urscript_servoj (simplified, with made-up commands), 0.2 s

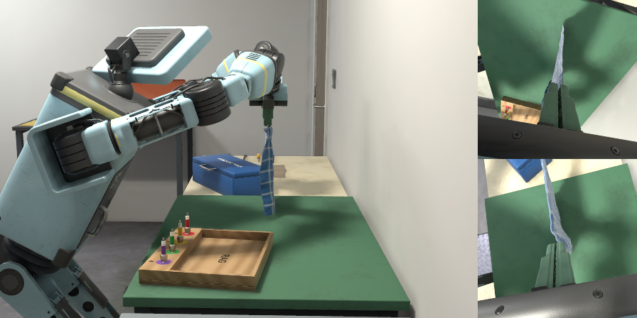R joints 137 -8 -81 54 -65 78 -26, 527 181 304, -1 51 -86, 100 1 0, 1. L joints 132 58 -71 71 -72 115 -67, 523 417 304, -1 -34 -94, 100 -1 0, 2. Torso joints 386. Base. Camera 506 -1806 557, -3 98 -18, 100 3 0
right: servoj([2.3929, -0.1362, -1.4178, 0.9367, -1.1366, 1.3630, -0.4451])
right: rq_move(254)
left: servoj([2.3029, 1.0141, -1.2408, 1.2393, -1.2482, 2.0048, -1.1683])
left: rq_move(251)
set_torso([0.386])
set_base([0.000, 0.000, 0.0000])

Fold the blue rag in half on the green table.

right: servoj([2.3812, -0.1146, -1.4263, 0.9985, -1.1449, 1.3378, -0.4124])
right: rq_move(255)
left: servoj([2.2907, 1.0462, -1.2507, 1.2896, -1.2322, 1.9835, -1.1553])
left: rq_move(243)
set_torso([0.387])
